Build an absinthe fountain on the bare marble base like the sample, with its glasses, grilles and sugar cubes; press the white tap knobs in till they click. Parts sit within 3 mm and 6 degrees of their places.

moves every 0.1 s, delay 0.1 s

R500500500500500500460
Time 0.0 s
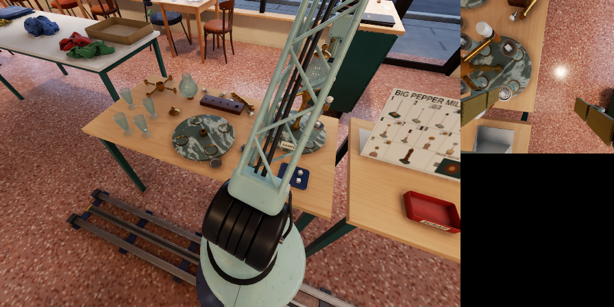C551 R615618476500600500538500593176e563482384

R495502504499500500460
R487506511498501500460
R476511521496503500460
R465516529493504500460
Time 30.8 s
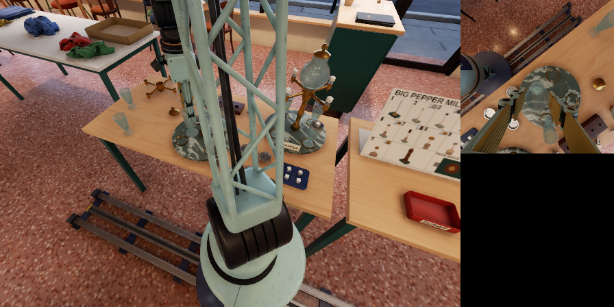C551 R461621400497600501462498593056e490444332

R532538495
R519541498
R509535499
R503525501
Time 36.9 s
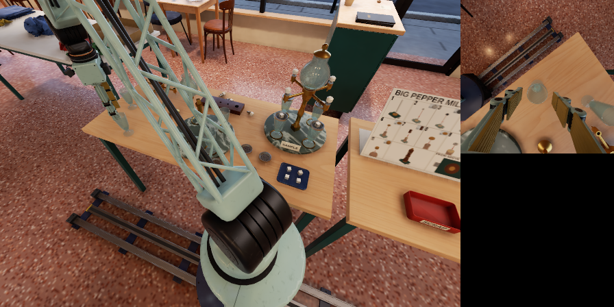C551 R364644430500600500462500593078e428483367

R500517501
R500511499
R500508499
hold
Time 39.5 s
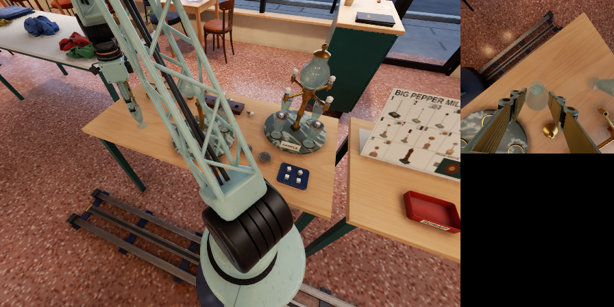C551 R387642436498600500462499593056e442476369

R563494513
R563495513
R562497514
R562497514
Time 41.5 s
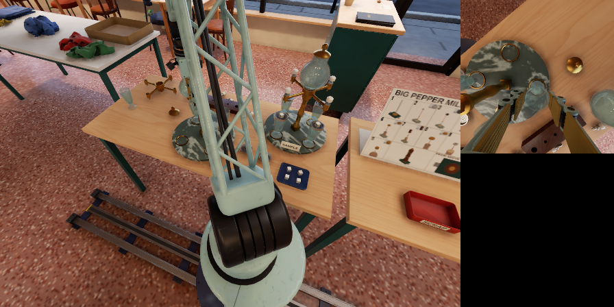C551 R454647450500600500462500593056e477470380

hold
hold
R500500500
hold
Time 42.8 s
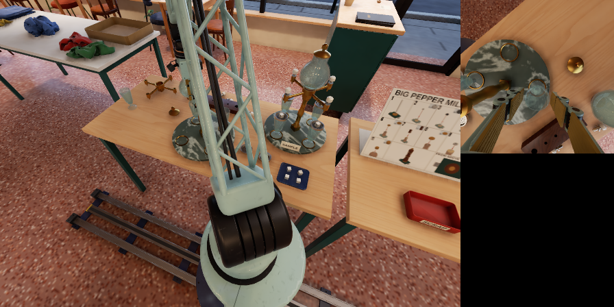C551 R454648450500600500462500593070e477470380

R499480501
R493474502
R485476505500500500507
R467479511
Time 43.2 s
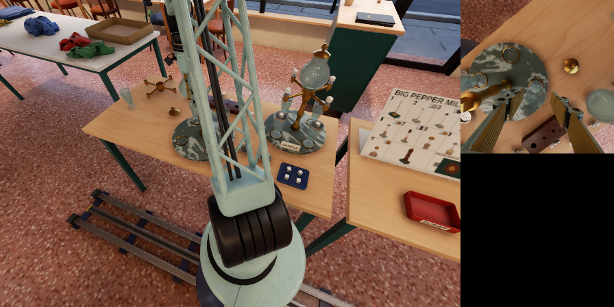C551 R452640451499600501462499593070e478467377

R452481516
R440485520
R437487521
R434489522
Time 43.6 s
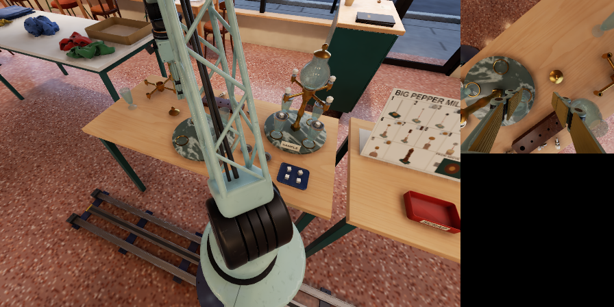C551 R432632458500600500462500593077e470469376

R434494522
R434498522
R434501523
R433504523
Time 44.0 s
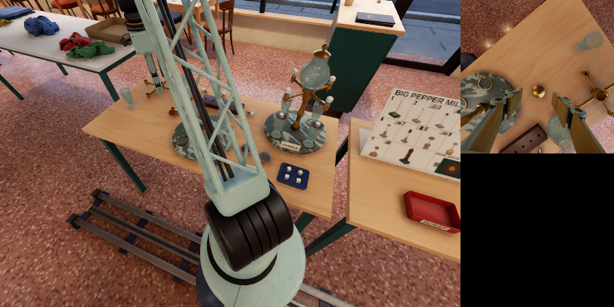C551 R406629466501600499463501593077e455478381

R433507522
R434511522
R435512522
R437513522
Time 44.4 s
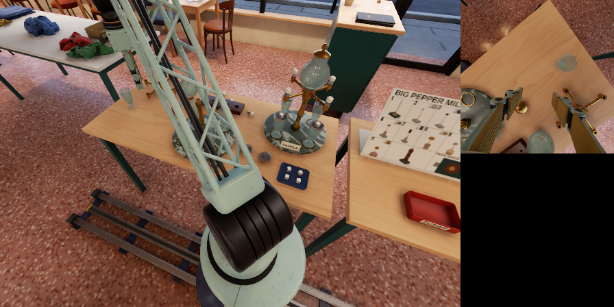C551 R379631475501600499462501593077e440492388

R441514521
R450513517
R461511514
R474507509
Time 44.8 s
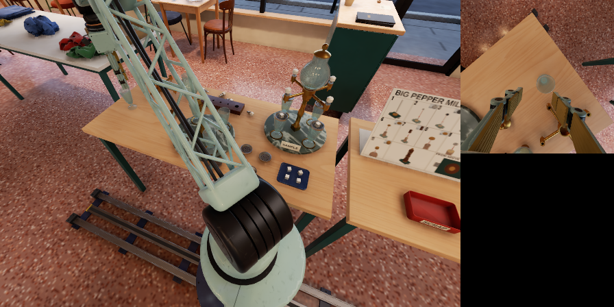C551 R357636483502600499462502593077e425511394

R483506506
R492504503
hold
hold
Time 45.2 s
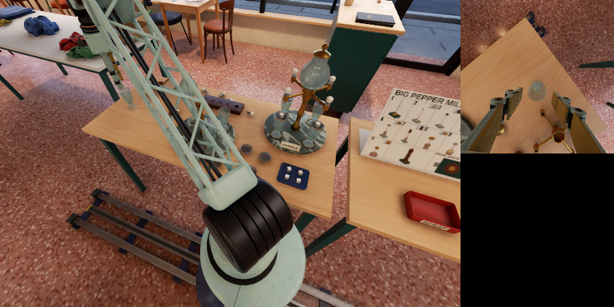C551 R351638485500600500462500593077e420518396

hold
R500508500
R500517500
R500525500
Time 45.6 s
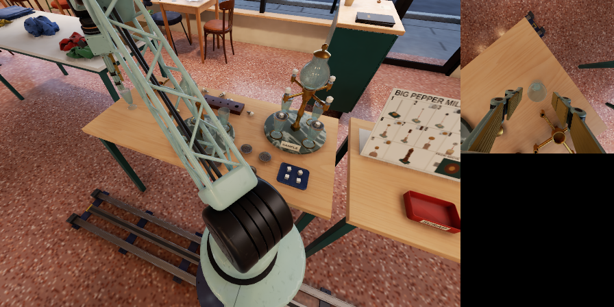C551 R351640485499600500462500593077e421518396

R500526500
R501522500
R501517500
R500510500
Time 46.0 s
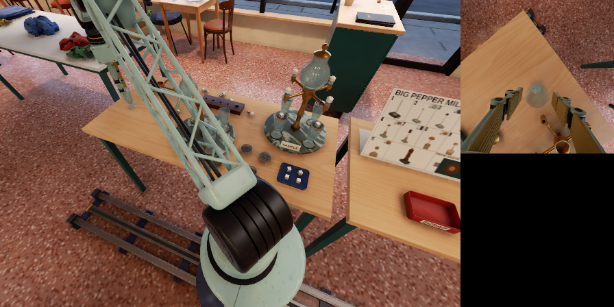C551 R351650485500600500462500593077e420522398

R499507500
R500504500
hold
hold
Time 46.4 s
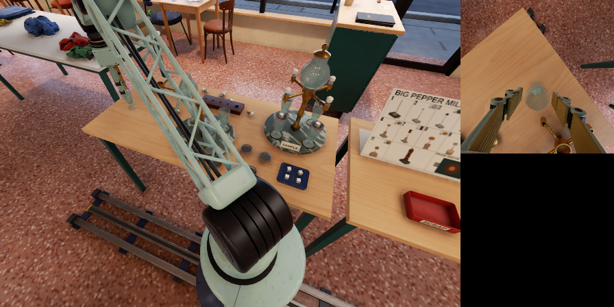C551 R351652485500600500462500593077e419523399

R500500500500500500474
hold
hold
hold
hold
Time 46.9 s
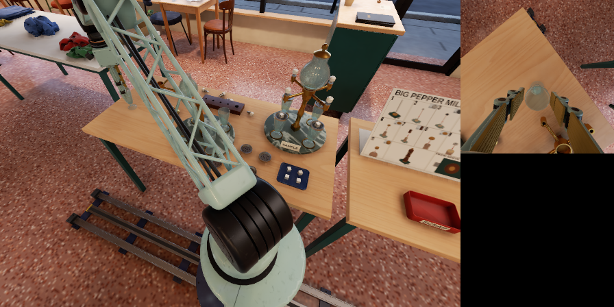C551 R351652485500600500462500593062e419523399

hold
hold
R500500500500500500494
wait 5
R501491499
R503483497
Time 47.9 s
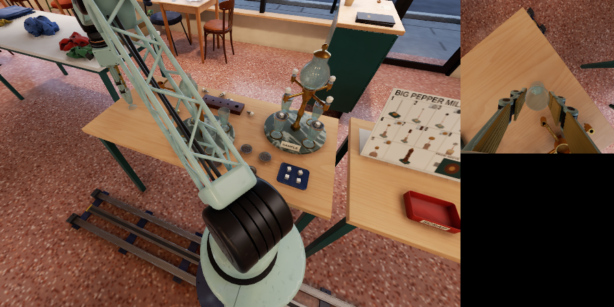C551 R351652485500600500462500593056e419523399

R514480488
R527484478
R540489467
R548491460
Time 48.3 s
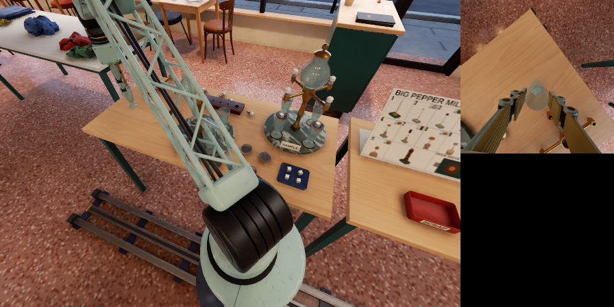C551 R359646479499600501462498593056e423513394

R552495457
R552495456
R552495456
R552495457
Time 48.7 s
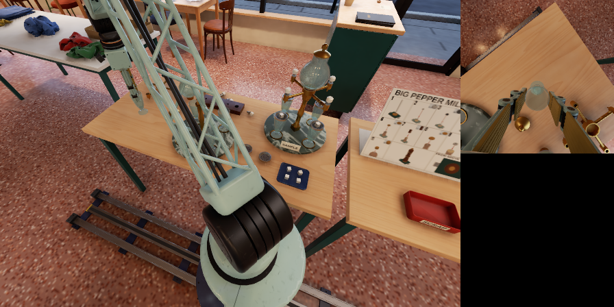C551 R379644461497600503462497593056e436491384

R552495457
R552495457
R552495457
R553495457
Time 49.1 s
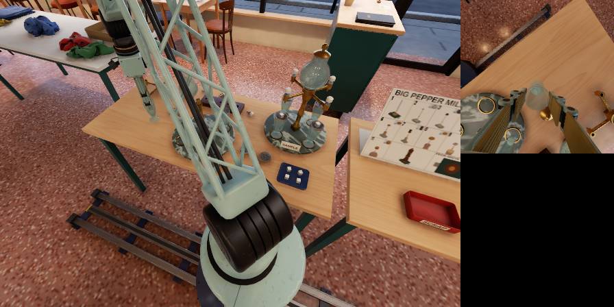C551 R401642444498600503463497593056e448476374

R553496457
R552496457
R549496459
R546496462
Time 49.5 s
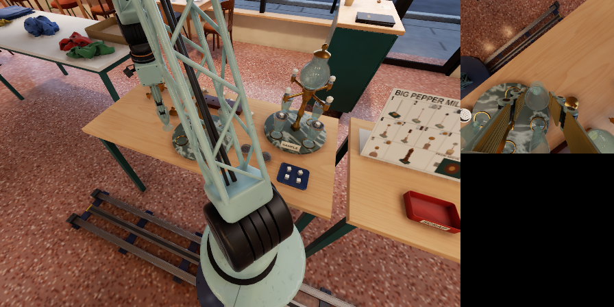C551 R422640426498600502462497593056e460464363

R539499469
R530502476
R518505485
R509507493
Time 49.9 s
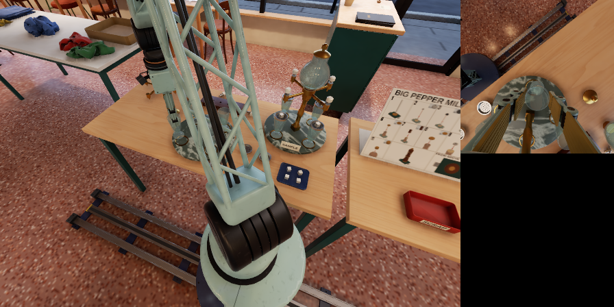C551 R437640414498600501463498593056e469457356

R503506498
hold
hold
R499499501
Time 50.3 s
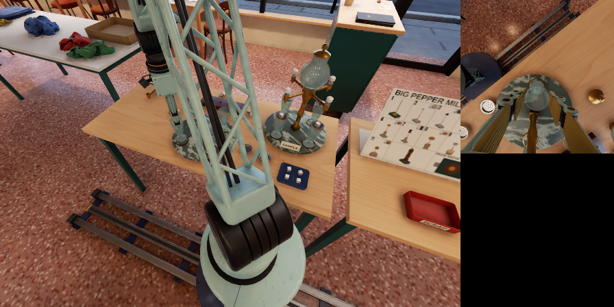C551 R439642413500600500462500593056e469458357

hold
hold
R500508500
R500515500
